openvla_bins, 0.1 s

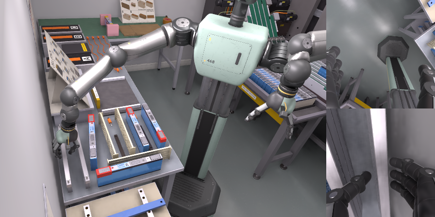R -464 206 1172, -30 79 53, -87 0 -49, 31, tips 0 -25 145, 23 23 146, 0 23 146, -23 23 146. L 393 62 924, -12 78 62, -92 -32 22, 126, tips 0 76 145, 23 -74 147, 0 -74 147, -23 -74 147. Base. Camera 1039, 12 -78 -62

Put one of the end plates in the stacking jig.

128 129 129 128 128 128 61 128 128 128 128 128 128 128 128 128 128 128 128 128 128 128 128 128 128 255 128 128 128 128 128 128 128 128 128 128 128 128 128 128 128
